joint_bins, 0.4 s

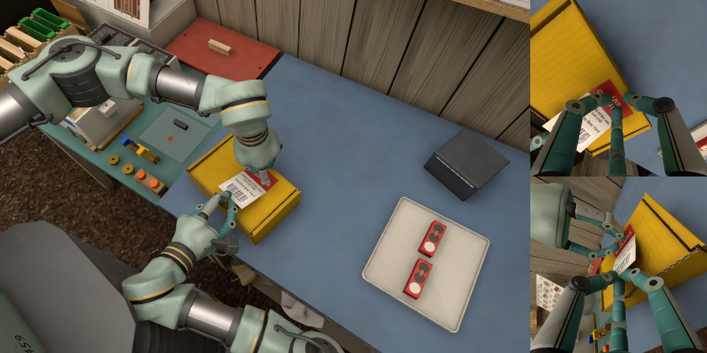R joints 53 25 -98 137 21 -123 -48, 450 -23 896, 91 23 -34, -35 1 -94, 3, tips 0 -9 146, 11 6 149, -6 4 146. L joints 87 5 -93 74 -128 100 32, 560 -32 886, 10 -2 -100, 99 -11 10, 18, tips 0 17 147, 12 -12 147, -13 -11 147. Torso joints 342. Base. Camera 313 -292 1524, 32 34 -88, 65 -76 -5

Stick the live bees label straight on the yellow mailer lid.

128 128 135 131 141 125 126 0 128 131 126 123 125 125 133 125 125 128 128 128 127 128 128 128 40 128 128 128 129 130 128 127 129 127 128 128 128 128
